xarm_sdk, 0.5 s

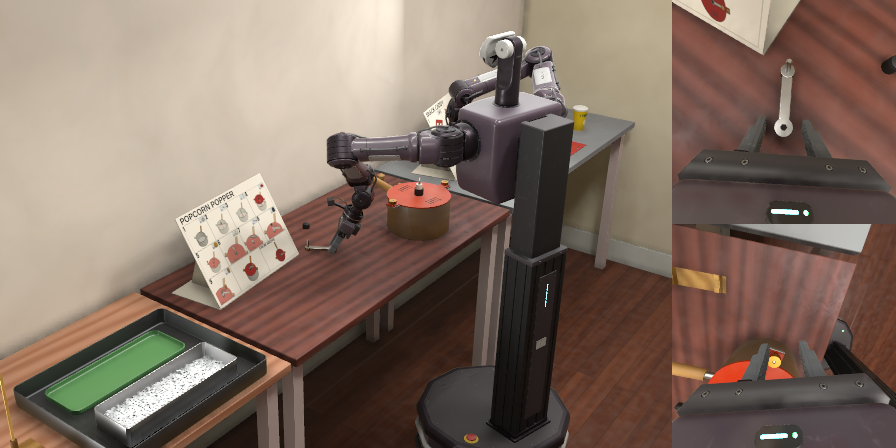R 438 -192 965, 0 0 -100, -87 -49 0, 42. L 472 333 799, 33 35 -88, 73 -69 0, 50. Base. Camera -1632 1949 2146, 71 -55 -43, -61 -79 0
right.set_servo_cartesian([437.6, -192.2, 964.6, -179.9, 0.2, -60.6])
right.set_gripper_position(325)
left.set_servo_cartesian([472.4, 333.1, 799.0, 180.0, -28.3, 46.8])
left.set_gripper_position(390)
base.move(0.0, 0.0, 0.0)

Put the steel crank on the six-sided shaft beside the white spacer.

right.set_servo_cartesian([437.6, -192.2, 964.5, -179.9, 0.2, -60.6])
left.set_servo_cartesian([472.1, 332.8, 798.4, 180.0, -28.3, 46.7])
left.set_gripper_position(0)
base.move(0.0, -0.1, 0.0)
